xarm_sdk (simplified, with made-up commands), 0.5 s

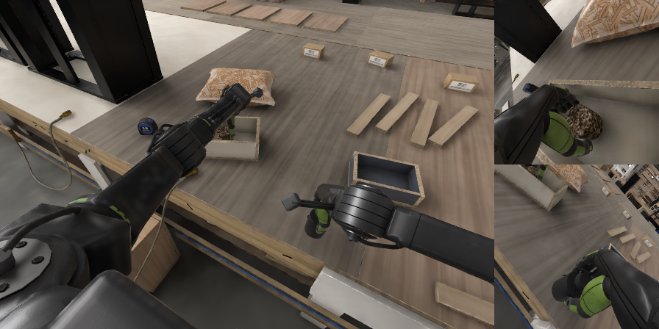R 434 36 125, 0 0 -100, 94 35 0, 42, tips 16 19 124, 22 76 126, 4 75 125, -12 69 122, -28 71 109. L 662 460 65, 0 1 -100, -34 -94 0, 68, tips 15 -5 125, 21 -88 125, 4 -88 125, -12 -88 122, -28 -91 109. Camera 94 41 613, 60 34 -72, 49 -87 0
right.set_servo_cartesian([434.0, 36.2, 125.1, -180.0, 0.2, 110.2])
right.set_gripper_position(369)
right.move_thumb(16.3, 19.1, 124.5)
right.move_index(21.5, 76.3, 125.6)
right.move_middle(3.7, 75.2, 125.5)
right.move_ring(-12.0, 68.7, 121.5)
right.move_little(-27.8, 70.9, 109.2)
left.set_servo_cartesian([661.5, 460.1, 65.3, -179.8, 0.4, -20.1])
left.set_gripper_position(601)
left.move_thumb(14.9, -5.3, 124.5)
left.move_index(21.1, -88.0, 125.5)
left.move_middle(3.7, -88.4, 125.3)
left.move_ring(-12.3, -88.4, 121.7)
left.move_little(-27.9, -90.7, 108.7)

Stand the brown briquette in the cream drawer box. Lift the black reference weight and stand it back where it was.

right.set_servo_cartesian([433.2, 36.4, 88.6, -180.0, 0.1, 110.2])
right.set_gripper_position(240)
right.move_thumb(17.7, 49.0, 115.5)
right.move_index(19.5, 57.1, 121.4)
right.move_middle(4.4, 64.1, 122.1)
right.move_ring(-12.1, 68.6, 121.6)
right.move_little(-27.6, 71.3, 109.2)
left.set_servo_cartesian([658.7, 459.7, 135.2, -179.8, 0.3, -20.2])
left.set_gripper_position(643)
left.move_thumb(14.9, -1.8, 124.5)
left.move_index(21.1, -91.7, 125.5)
left.move_middle(3.7, -92.1, 125.3)
left.move_ring(-12.3, -92.9, 121.7)
left.move_little(-28.0, -93.3, 107.5)
